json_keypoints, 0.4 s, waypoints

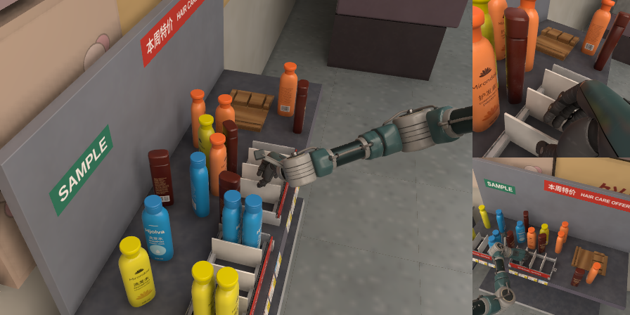R 646 -56 96, 43 11 -89, 44 -89 10, 25, tips 15 27 125, 21 67 125, 4 67 125, -12 68 122, -28 70 110. Base. Camera 193 752 975, 42 -63 -65, -83 -56 1
{"arm": {"points": [594.2, -69.4, 202.9, 636.2, -35.8, 93.3, 656.2, -76.1, 97.9], "thumb": [14.6, 26.6, 124.7], "index": [20.8, 66.6, 125.3], "middle": [4.1, 67.1, 125.3], "ring": [-12.4, 67.7, 121.6], "little": [-27.6, 69.7, 109.6]}, "base": [0.0, 0.0, 0.000]}

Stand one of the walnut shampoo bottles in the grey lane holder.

{"arm": {"points": [522.0, -94.7, 215.5, 564.2, -61.0, 105.9, 584.1, -102.0, 110.6], "thumb": [14.5, 26.0, 124.7], "index": [20.7, 67.1, 125.3], "middle": [4.1, 67.7, 125.3], "ring": [-12.4, 68.1, 121.6], "little": [-27.7, 70.3, 109.6]}, "base": [0.2, -0.2, 0.000]}
